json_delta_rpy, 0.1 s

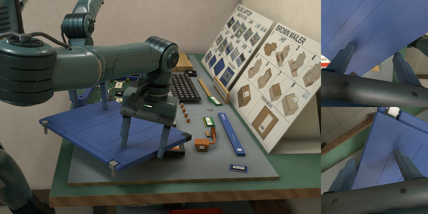R 445 -241 92, -14 4 -99, -95 27 15, 71. L 323 -11 97, 11 0 -99, -95 28 -11, 71. Base. Camera 387 -1041 506, 11 92 -37, 99 -10 3

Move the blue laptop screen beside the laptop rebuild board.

{"right": {"position": {"x": -13.1, "y": -3.6, "z": -0.2}, "rotation": {"roll": 0.0, "pitch": 0.1, "yaw": -3.8}, "grip": 0.64}, "left": {"position": {"x": 2.8, "y": 2.2, "z": 0.1}, "rotation": {"roll": -0.1, "pitch": 0.3, "yaw": -3.7}, "grip": 0.64}}
